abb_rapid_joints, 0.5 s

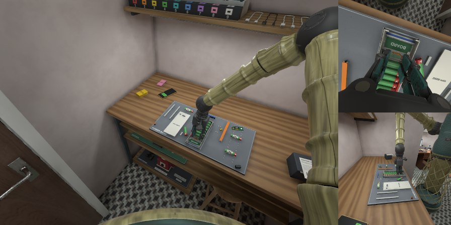R joints 116 24 23 102 -59 -35 -101, 712 -219 54, -5 3 -100, 57 82 0, 32. Torso joints 795. Base. Camera 129 -6 798, 72 -5 -69, -7 -100 0
MoveAbsJ [115.8,24.0,22.7,101.8,-59.5,-34.8,-100.6], vmax, fine, tool0;
g_MoveTo 31.7;
Set_torso [795.0];
Set_base [0.0,0.0,0.0];

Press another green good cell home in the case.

MoveAbsJ [116.6,24.7,23.1,102.3,-58.4,-35.5,-100.9], vmax, fine, tool0;
g_MoveTo 31.0;
Set_torso [793.8];
